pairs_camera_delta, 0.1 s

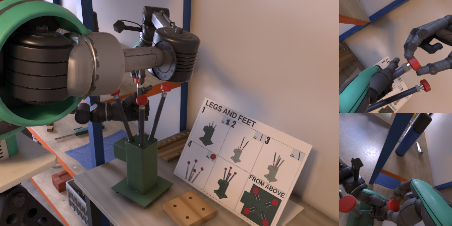R -94 -108 1245, 0 96 29, -41 -27 87, 23, tips 16 27 124, 24 65 124, 6 66 125, -9 40 59, -21 40 54. L -50 -19 1240, 87 10 -48, -49 24 -84, 0, tips 63 -98 78, 23 -43 56, 5 -45 53, -12 -44 53, -28 -41 60. Base. Camera 897, 1 -88 -48

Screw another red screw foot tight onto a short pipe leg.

R: position x=-1 y=+0 z=+0 rotation rx=+0.0 ry=+25.8 rz=+8.3 grip=-14 thumb thumb_x=+0 thumb_y=+13 thumb_z=-3 index index_x=-1 index_y=-3 index_z=-1 middle middle_x=+0 middle_y=-5 middle_z=-2 ring ring_x=-1 ring_y=+1 ring_z=-2 little little_x=+0 little_y=+0 little_z=-1 | L: position x=+0 y=+2 z=-1 rotation rx=+0.8 ry=-0.8 rz=+0.9 thumb thumb_x=+1 thumb_y=+3 thumb_z=+2 index index_x=+0 index_y=-2 index_z=+0 middle middle_x=+0 middle_y=-2 middle_z=+0 ring ring_x=+0 ring_y=-1 ring_z=-2 little little_x=+0 little_y=-1 little_z=-1 | base forward=+0 left=+0 turn_left=+0.0
